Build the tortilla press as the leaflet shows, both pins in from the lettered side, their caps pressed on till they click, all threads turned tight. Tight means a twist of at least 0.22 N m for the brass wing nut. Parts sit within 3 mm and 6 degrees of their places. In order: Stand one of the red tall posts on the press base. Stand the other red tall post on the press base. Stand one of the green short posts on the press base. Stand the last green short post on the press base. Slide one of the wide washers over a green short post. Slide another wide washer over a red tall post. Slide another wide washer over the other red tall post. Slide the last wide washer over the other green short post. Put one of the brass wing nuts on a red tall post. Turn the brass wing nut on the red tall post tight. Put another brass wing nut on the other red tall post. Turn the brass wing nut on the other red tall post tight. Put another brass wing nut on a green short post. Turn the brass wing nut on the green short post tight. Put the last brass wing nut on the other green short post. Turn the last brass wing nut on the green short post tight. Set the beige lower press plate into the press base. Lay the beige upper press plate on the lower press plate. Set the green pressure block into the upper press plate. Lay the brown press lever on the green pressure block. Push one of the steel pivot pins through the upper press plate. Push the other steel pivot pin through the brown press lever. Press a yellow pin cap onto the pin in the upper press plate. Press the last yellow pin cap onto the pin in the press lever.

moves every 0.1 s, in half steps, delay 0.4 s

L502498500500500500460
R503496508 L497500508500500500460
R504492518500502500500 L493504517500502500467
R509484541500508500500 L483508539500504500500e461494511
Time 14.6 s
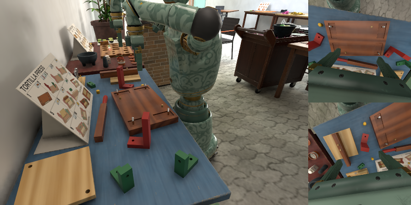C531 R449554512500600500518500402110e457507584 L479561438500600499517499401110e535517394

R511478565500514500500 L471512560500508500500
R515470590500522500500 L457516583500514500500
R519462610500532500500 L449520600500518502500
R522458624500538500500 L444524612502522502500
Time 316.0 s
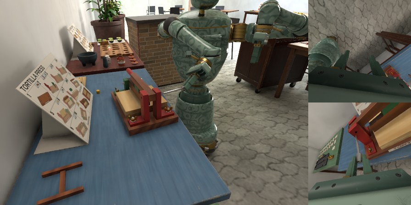C531 R527584423437550441465550579017e520532509 L616568459488598485439481423060e686538492

hold
R498500500498502502500
R496500498498504504500
R494500498500504504500
R492500497
R490500497
R488498497
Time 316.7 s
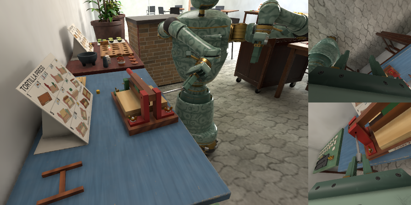C531 R527584423436549441466550579017e520532509 L616568459488598485439481423060e686538492

R488498497
R490498497
R490498497
R488498497
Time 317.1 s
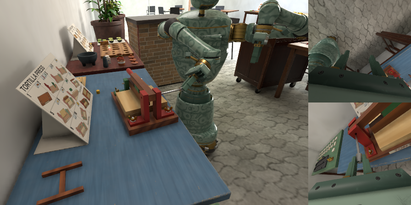C531 R525584422434548442466550580017e521534508 L616568459488598485439481423060e686538492

R488498497
R488498497
R490498497
R490498497
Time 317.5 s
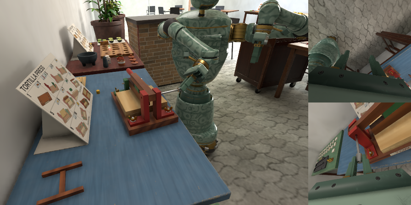C531 R523584421434548442466550580017e520534508 L616568459488598485439481423060e686538492

R490498497
R488498497
R488498497
R488498497
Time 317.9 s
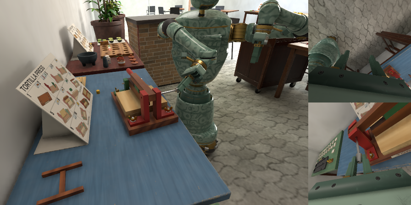C531 R521584420434548442466550580016e518534508 L616568459488598485439481423060e686538492

R488498497
R490498497
R490498497
R490498497
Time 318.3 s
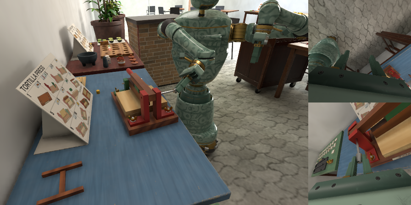C531 R518584419434548442466550580016e517534508 L616568459488598485439481423060e686538492

R488498497
R490498497
R490498497
R488498497
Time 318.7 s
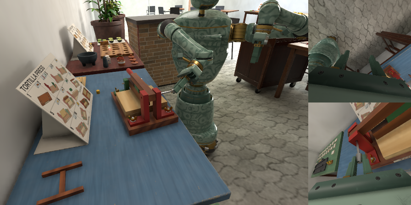C531 R516584418434548442466550580016e516535508 L616568459488598485439481423060e686538492

R488498497
R488498495
R490498497
R490500497
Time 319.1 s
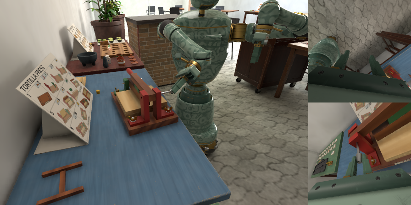C531 R514584417434548442466550580016e515535508 L616568459488598485439481423060e686538492

R490500497
R490498497
R488498497
R488498497
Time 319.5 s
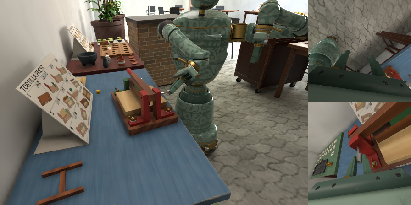C531 R512584416434548442466550580016e514536508 L616568459488598485439481423060e686538492

R488498497
R490498497
R490498497
R488498497
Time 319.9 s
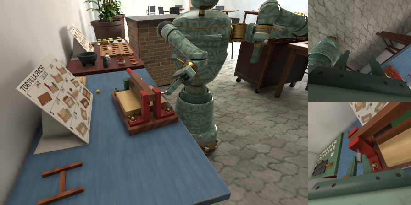C531 R509584415434548442466550580016e513536508 L616568459488598485439481423060e686538492

R488498497
R490498497
R490500497
R488498497
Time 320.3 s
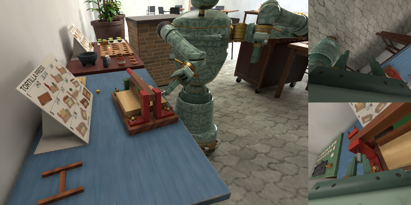C531 R507584414434548442466550580016e512537508 L616568459488598485439481423060e686538492

R488498497
R490498497
R492500497
hold
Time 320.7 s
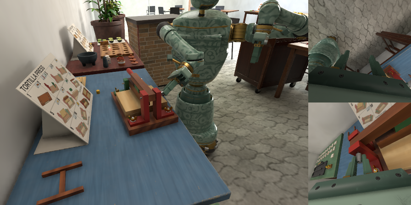C531 R505584413434548442466550580016e511537508 L616568459488598485439481423060e686538492

hold
hold
R498500500
hold
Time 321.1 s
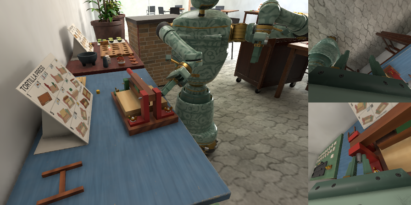C531 R503584413434548442466550580016e510538508 L616568459488598485439481423060e686538493

hold
hold
R500498500
hold
hold
hold
R500500502500500500516
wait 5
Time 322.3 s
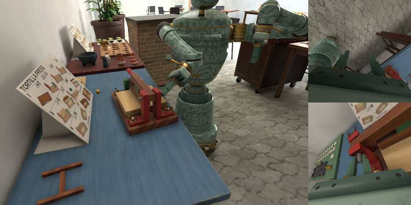C531 R504584412434548442466550580016e510538508 L616568459488598485439481423060e686538492

R505492506
R511486515
R521474534
R521468556502504498500
R497478586509512489500
R467498610516522479500
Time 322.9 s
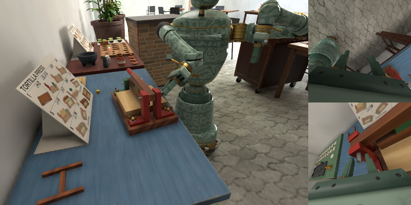C531 R504584413434548442466550580032e510537508 L616568459488598485439481423060e686538492

R449510624520530472500
R447514630523534466500
R449514632524538458500
R453514632522542454500
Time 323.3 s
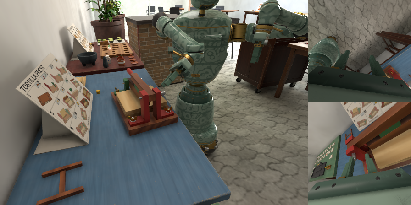C531 R505579427434553447473548583032e505526511 L616568459488598485439481423060e686538493

R455514633520544450500
R455512631518544449500
R455510631512544449500
R457510629508544449500
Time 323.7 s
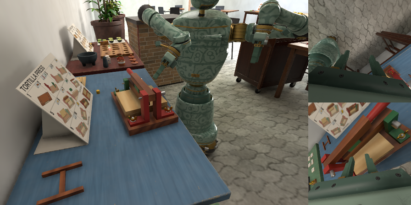C531 R495582454441576472505538592032e486517520 L616568459488598485439481423060e686538493

R457508625506540452500e397536624
R458508619504534458500e415542627
R463504605501528466500e433542625
R469504586500520474500
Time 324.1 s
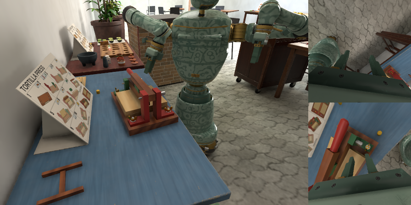C531 R486585480467594494544520588032e463518536 L616568459488598485439481423060e686538493

R479502560501512484500
R487502537501508492500
R494500518
hold
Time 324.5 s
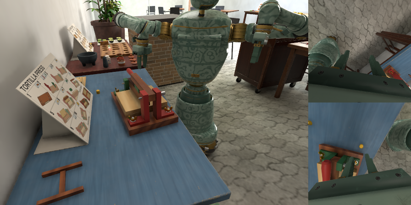C531 R478586503494600499566504575032e444527562 L615568459488598485439481423060e686539492

hold
hold
hold
R500500502
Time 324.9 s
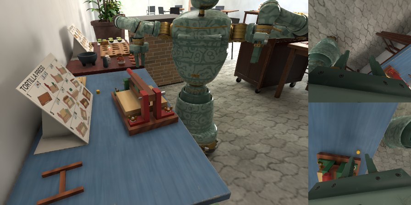C531 R475586510500600499569501572032e440531574 L616568459488598485439481423060e686538492

R498500502
hold
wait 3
B502500498
B505500496
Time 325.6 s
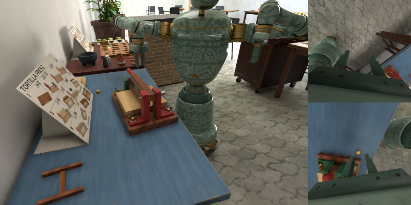C531 R475587510500600500569501572032e440531574 L615568459488598485439481423060e686538492

B509499494
B511499492
B513499490
B516499488
B519498486
B520498485
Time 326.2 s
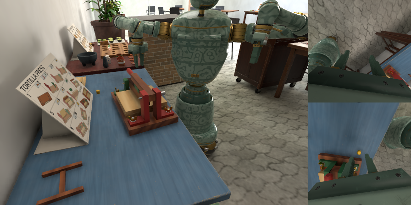C531 R473586509499600500570501572032e439531573 L614568457488598485438481424060e684538490

B522498483
B523498482
B525498481
B526498481
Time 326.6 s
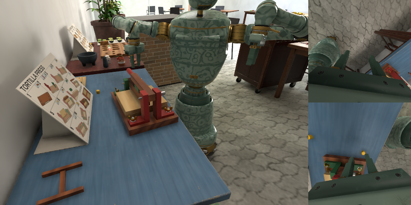C531 R468586507499600500572501569032e436531572 L606568450488598485436481426060e678538480

B527498480
B527498480
B527497479
B527497480
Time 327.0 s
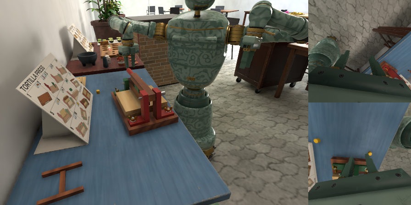C531 R460586504499600500576501565032e431531571 L595568440487598486432481429060e668538467

B526498480
B525498481
B524498482
B523498483
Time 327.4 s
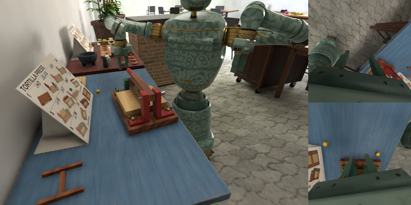C531 R450586501499600500579501561032e426531570 L581568429486598487428481433060e656538451

B522498484
B520498485
B517499487
B514499489
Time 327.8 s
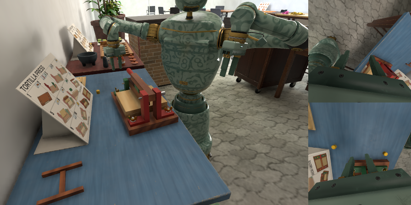C531 R441586499499600500583501556032e420531568 L568568420485598487424481437060e644538438

B512499491
B510499493
B507500495
B504500497
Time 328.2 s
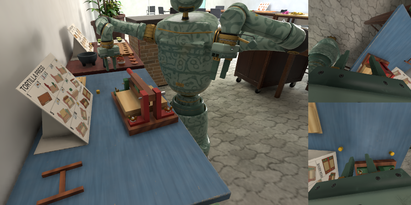C531 R433587497500600500585500553032e416531568 L557568413485598488422481441060e633538427

hold
hold
hold
hold
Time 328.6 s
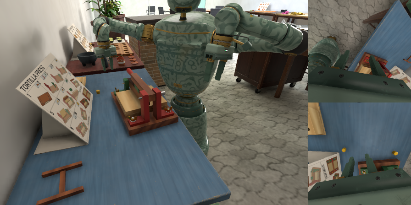C531 R430587497500600500586500551032e414531568 L551568410485598488420481443060e628538422

R494506496506500504500
R489514489515500509500
R482524480529500516500
R474528476542500524500
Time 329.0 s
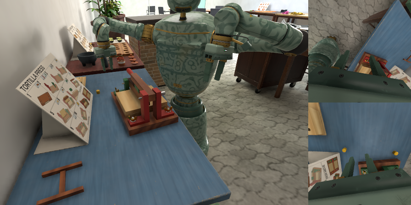C531 R429587497499600500586501550032e414531568 L551568409485598488420481443060e628538422

R468530475557500533500
R466530473567500540500
R464530471571498542500
R462530469569498542500e583520328
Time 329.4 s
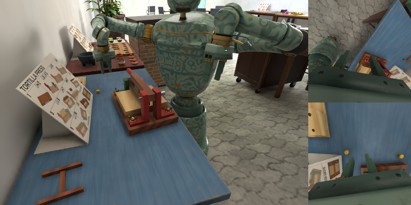C531 R426590494491599515586500551032e414529559 L551568409485598488420481443060e628538422

R464532469557500535500e580546358
R470536473544500528500e571558392
R481534486525498516500e541550439
R490528499e507534483
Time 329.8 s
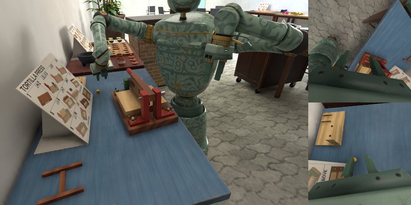C531 R419597488467575558586499551032e423523525 L551568409485598488420481443060e628538422

R494514505e492516503
R498506506
hold
hold
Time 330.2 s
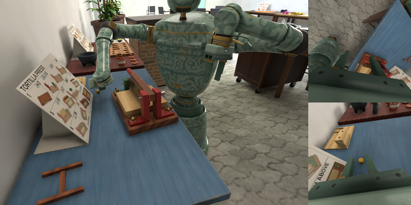C531 R413604484457550575586500550032e437533501 L551568409485598488420481443060e628538422

hold
hold
hold
R496512506
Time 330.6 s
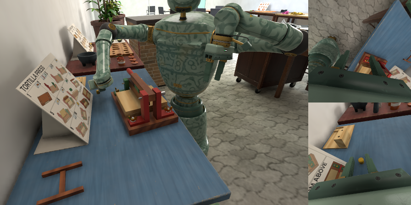C531 R413606484456551574586500551032e436536502 L551568409485598488420481443060e628538422

R491526513
R491534517
R493534515
R493530513
R495526512
R497516508
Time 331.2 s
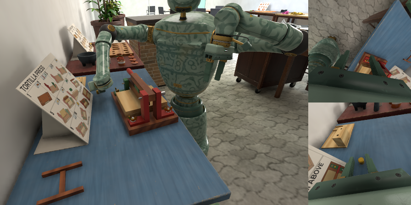C531 R412609486456551574586500551032e435537502 L551568409485598488420481443060e628538422

hold
hold
R500498500500500500467
hold
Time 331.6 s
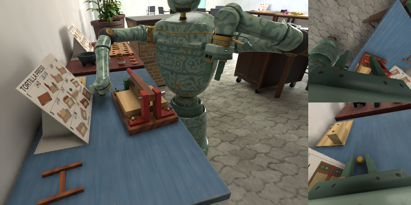C531 R410615488456551574586500551032e433542504 L551568409485598488420481443060e628538422

hold
hold
hold
hold
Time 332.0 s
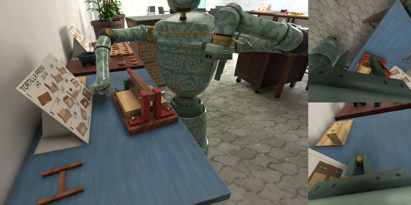C531 R410616488456551574586500551019e433542504 L551568409485598488420481443060e628538422

R500488500 L493502509500504500460
R500474500 L482506523500508500460
R500452502 L466512541500518498460
R500434502498498498500 L451516560502528498480
R502420496491490489500 L435524581502544496500
R505420490480478476500 L424528594502558494500
R513436485471466463500 L417530599503568492500
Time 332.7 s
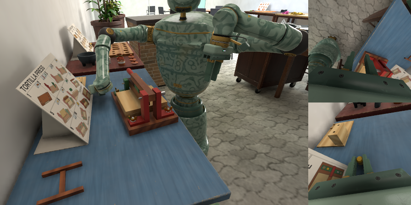C531 R410613488456551574586500551019e433541504 L549569411484598489419481445020e627538421

R522458478468458453500 L415530601503574492500
R533478471470454447500 L415530599503580492500
R539490467474454446500 L418530597501582494500
R545500468479454442500 L418530595499580494500
